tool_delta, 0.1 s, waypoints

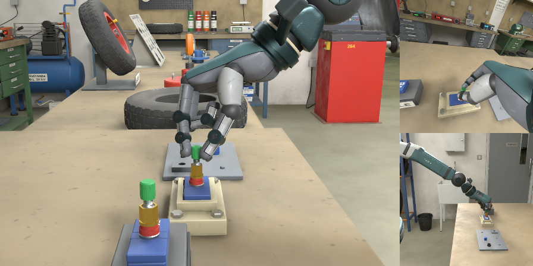R -5 158 512, -24 88 -41, -86 0 52, 4, tips 16 33 124, 16 59 126, 7 44 66. Camera 240, 0 26 96, 100 1 0

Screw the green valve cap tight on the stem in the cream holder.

R504499499515446433504t500498500i499503500m500498504
